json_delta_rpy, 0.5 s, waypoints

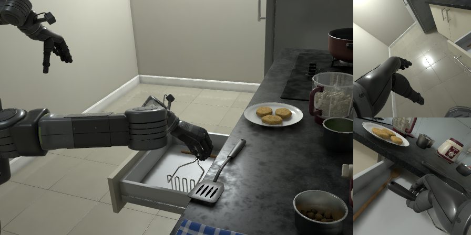R 489 -545 82, 21 -16 -96, 4 -98 18, 18, tips 15 29 124, 20 64 125, 4 61 126, -13 60 122, -27 59 109. L 432 -71 375, 0 0 -100, -100 0 0, 96, tips 15 12 123, 21 -106 124, 4 -106 125, -13 -107 122, -28 -104 102. Camera -507 -927 715, 82 38 -42, 39 -92 -7

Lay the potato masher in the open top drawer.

{"right": {"position": {"x": 0.4, "y": 1.1, "z": -59.4}, "rotation": {"roll": 0.2, "pitch": -0.3, "yaw": 0.5}, "grip": 0.05, "thumb": {"thumb_x": -1.3, "thumb_y": 17.0, "thumb_z": -5.0}, "index": {"index_x": -0.2, "index_y": -8.8, "index_z": -2.4}, "middle": {"middle_x": 0.4, "middle_y": -5.6, "middle_z": -2.3}, "ring": {"ring_x": 0.4, "ring_y": -2.0, "ring_z": 0.1}}, "left": {"position": {"x": 0.1, "y": 0.4, "z": 0.3}, "rotation": {"roll": 0.0, "pitch": -0.1, "yaw": 0.0}}}
